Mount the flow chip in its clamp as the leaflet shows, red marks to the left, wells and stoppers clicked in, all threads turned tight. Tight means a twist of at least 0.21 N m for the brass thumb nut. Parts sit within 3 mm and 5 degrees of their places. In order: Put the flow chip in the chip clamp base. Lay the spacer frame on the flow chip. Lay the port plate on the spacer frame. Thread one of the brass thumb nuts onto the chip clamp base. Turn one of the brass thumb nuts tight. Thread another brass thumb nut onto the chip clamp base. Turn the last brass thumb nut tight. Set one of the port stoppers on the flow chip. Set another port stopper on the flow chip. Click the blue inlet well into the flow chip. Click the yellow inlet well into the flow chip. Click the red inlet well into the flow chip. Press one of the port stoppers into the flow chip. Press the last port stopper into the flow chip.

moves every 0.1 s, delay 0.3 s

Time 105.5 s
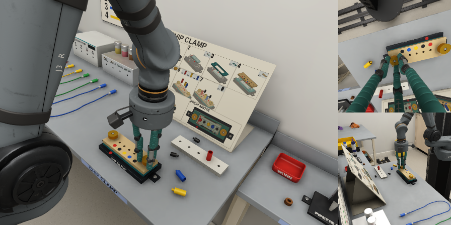C535 R497615356500600500416500554027e471497325

R501500499499560500500
R501500499499561499500
R501500500499560499500
R501500500499560500500e497500504
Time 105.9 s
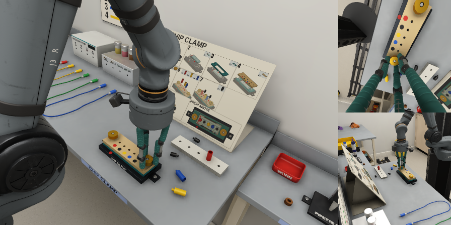C535 R497615355500600500491500600027e469496328

R501500500500560500500
R501500500500560499500
R501500501499560499500
R501500501499560500500
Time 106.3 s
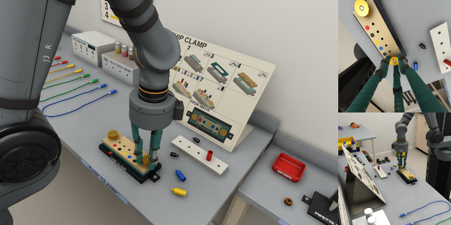C535 R497615355499600500564500577027e467496330

R501500501499560500500
R501500501499562499500
R502500501499558499490
R502500501500538499500
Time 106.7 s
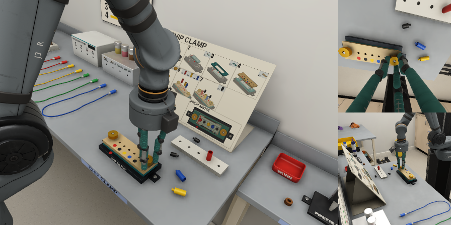C535 R497615355499600500599501488028e465497332

R502500500500517500500
hold
hold
hold
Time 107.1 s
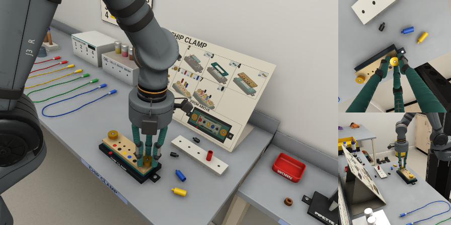C535 R497615355500600500585500448027e463497334

R501500500
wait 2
R501500500500476500510e505499496
R501500500500451500500
R500500500500441500500
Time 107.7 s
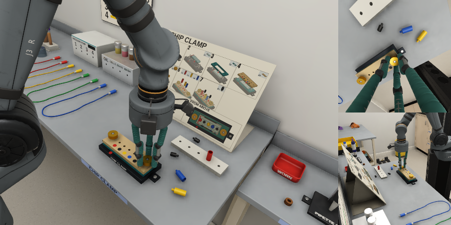C535 R497615355500600500585500447027e463497334

R498500500501440500500
R499500500501441500500
R500500499500441501500
R500500500500442501500
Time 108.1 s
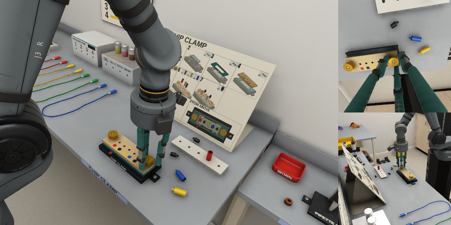C535 R498615355500600500599500511037e465497332

R500500500501450500483
R500500500501490500500
R500500500500534500500
R500500501500555500500e498501504
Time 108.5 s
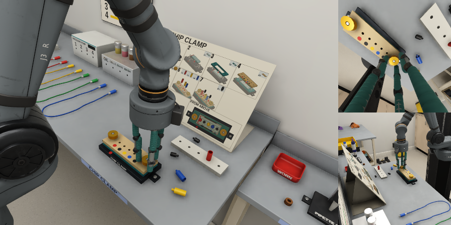C535 R498615355500600500556500583037e467496330

R501500500499559500500
R501500500500560500500
R502500500500560499500
R501500500500561500500
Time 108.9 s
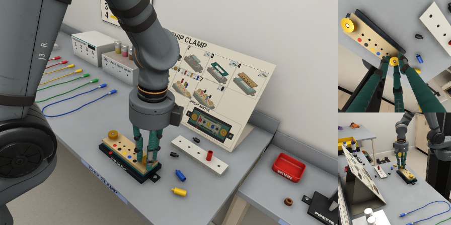C535 R497615355500600500587500550028e466497331

R501500501499556500500
R501500501499537500500
R503500501500516499500
hold
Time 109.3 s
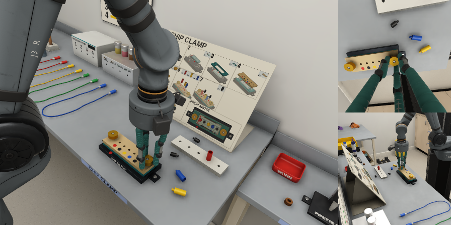C535 R497615355499600500591500460028e464497334

R502500500500503500490
hold
hold
R501500499500476500510
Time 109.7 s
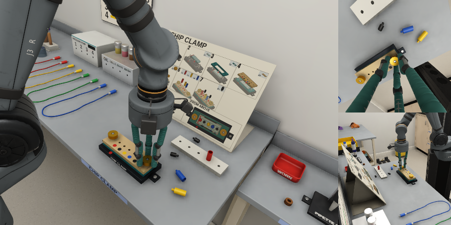C535 R497615355500600500585500448027e463497334

R501500499501452500500
R502500500501441500500e507498493
R501500500500440500500
R500500500500441500500
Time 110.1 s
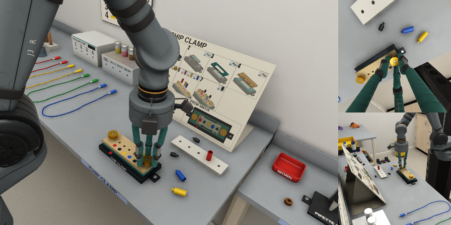C535 R497615355500600500595500468031e464497333

R499500500500441500500
R499500499501442501500
R500500499501449501483
R501500500500490500500
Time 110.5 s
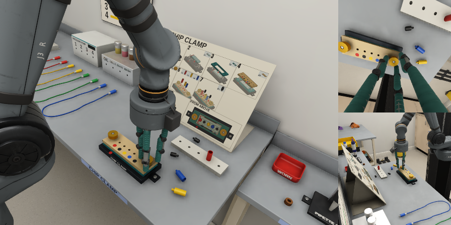C535 R498615355500600500585500552037e466497331

R500500501500533500500
R500500502500555500500e498501502
R502501499500560500500
R501500500500561499500
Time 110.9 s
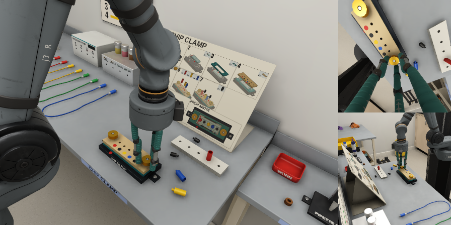C535 R497615355500600500558500581031e466497331

R502500501499561499500
R502500500499561500500
R501500499500559500500
R500500501500540499500
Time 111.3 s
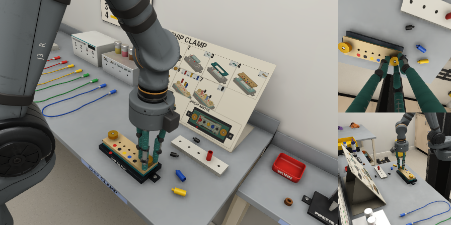C535 R497615356500600500600500510028e465497332

hold
hold
R502500500
R502500500500502500514
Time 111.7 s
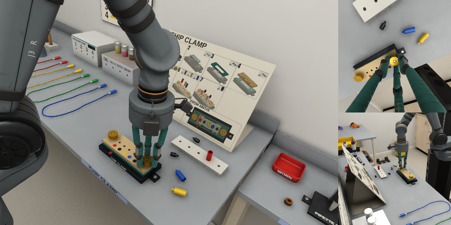C535 R497615355500600500586500449027e463497334

hold
hold
hold
hold
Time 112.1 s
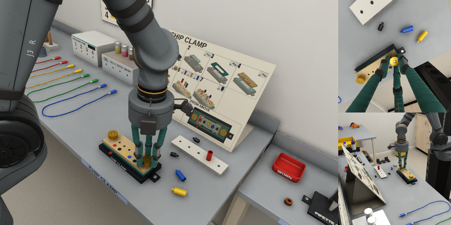C535 R497615355499600500585501447031e463497334

R499495500
R500490500
R500489500
R500491500
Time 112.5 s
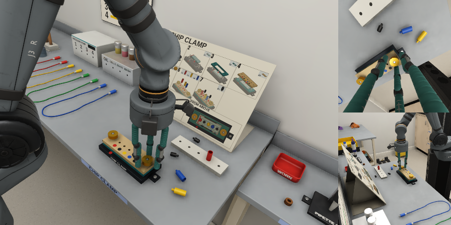C535 R498614355500600500585500447041e463497333

R500494501
R500497500
hold
hold
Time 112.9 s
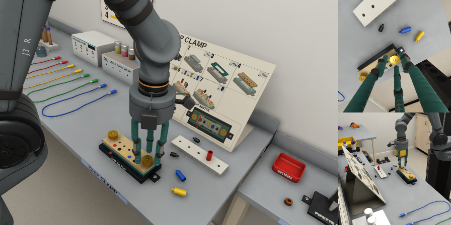C535 R498610355500600500585500447041e461496332

hold
R502496502504480494500
R504493505508459489500e484491479
R505493507507452485500e485491476
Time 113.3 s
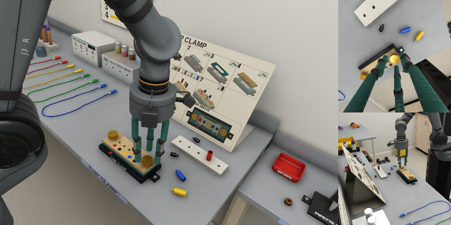C535 R498610355501600501586500450041e460496332

R507496507505454484500
R505498507503466488500
R503499504502479492500
R502499503501486494500
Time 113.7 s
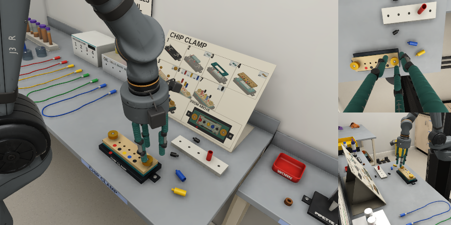C535 R500607358518597515597480514041e454493323

R502500502500487495500
R502500503500487495500e498500499
R502500504501487495500e491500507
R501499504501486494500e487500512
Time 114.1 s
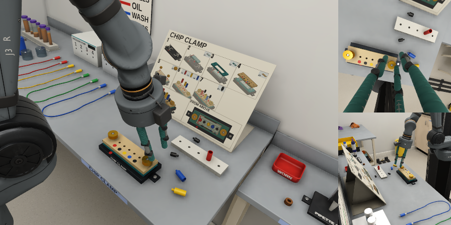C535 R501607360522595520590472533041e453492320

R502500505499482492500e490501511
R504500506496477490500e494501508
R506500506496474489500e496501507
R506500507494470488500e499502508
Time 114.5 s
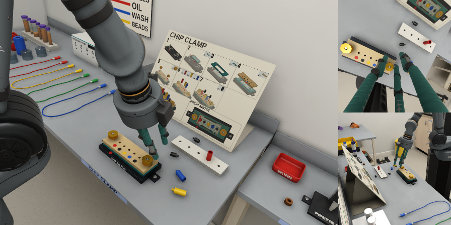C535 R502607361526593525578465552041e450492324

R507501509490462486500e501503511
R509501511487457486500e503505514
R509502511485455487500e506505513
R508503511484456490500e511505511
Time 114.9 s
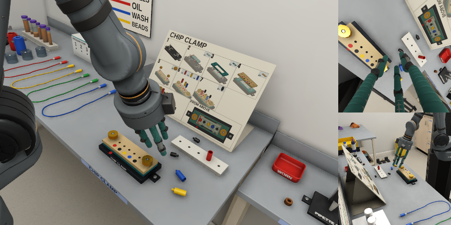C535 R505607364530591528532463587041e449493327

R508503510484460495500
R509503508483463499500
R509505508482460501500
R509506508482455503500
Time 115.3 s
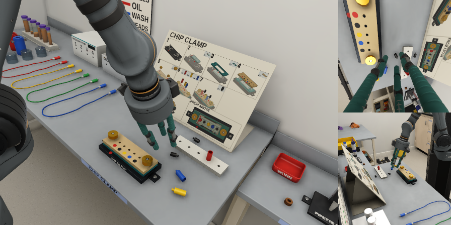C535 R509608369525594524476482595041e454496333

R508509508484453505500
R507511507486453506500
R504512504490463506500
R501512502494477504500
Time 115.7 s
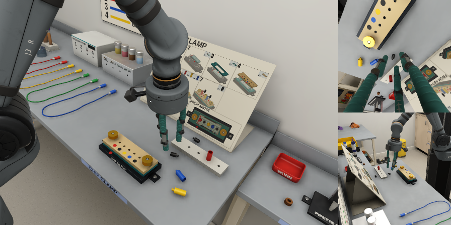C535 R512611372508599509422501563041e467501340

R500508500498490502500
R499503500
hold
hold
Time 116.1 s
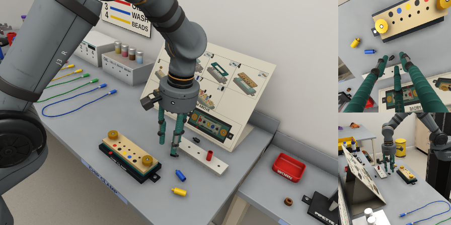C535 R513616373500600499404500528041e475506345

hold
R500504499500499500489
R500507499
R500510499
R500510499
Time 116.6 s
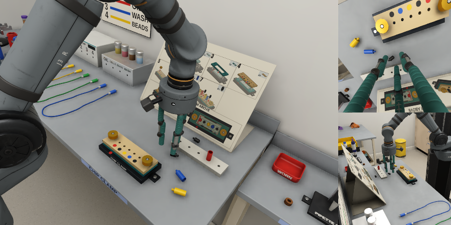C535 R513617373500600500404500528040e475507345

R500510500
R500510500
R500509500
R500506500
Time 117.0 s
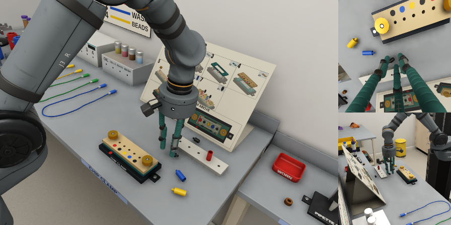C535 R513621373500600500404500528030e477508346

R500503500
R500501500
hold
R500500500500500500481
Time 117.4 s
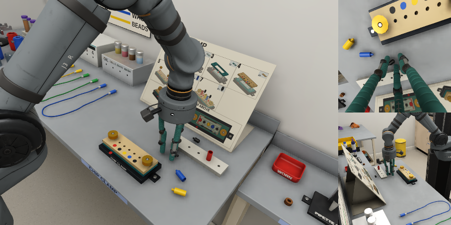C535 R513624373500600500404500528030e478509347

R500500500
hold
hold
hold
hold
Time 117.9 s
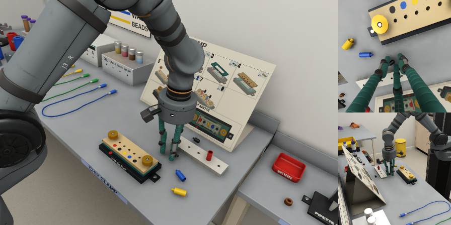C535 R513624373500600500404500528018e478509347

hold
hold
R498488499504493496506
R493476497507485493500
R482468493501480499500
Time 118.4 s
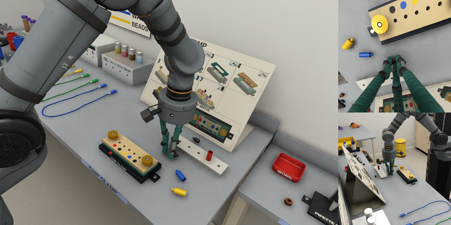C535 R513624373500600500404500528015e478509347

R472468490491478507500
R465475490487477512500
R459483488486476514500
R455490485487476515500
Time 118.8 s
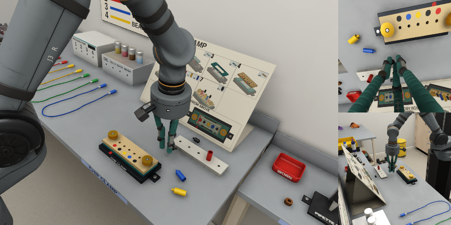C535 R508613371503600503400503505016e468501341

R454496485488476516500
R455503486489477518500
R458508486490478519500
R466514489491479520500
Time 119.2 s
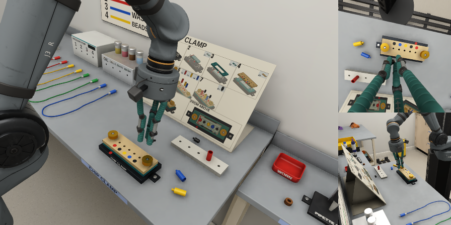C535 R488606365484597481408478467016e465501344

R475517493492480521500
R487518497494483519500
R495516499496487515500
R501509502499493508500
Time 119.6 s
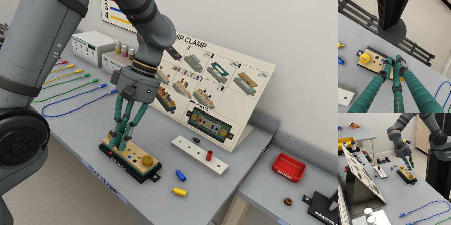C535 R473612361466585461433449446016e470509355

R503502504501497502500
R502498503507500495500
R501497502512500490500
R502495502515500488500
